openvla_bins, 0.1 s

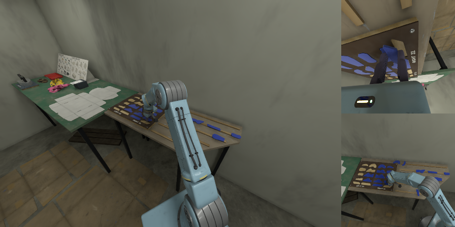R -172 44 851, -19 68 70, -59 50 -64, 23. Head -26 38. Camera 620, 0 -79 -62

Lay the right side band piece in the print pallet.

124 129 128 130 124 125 73 128 128
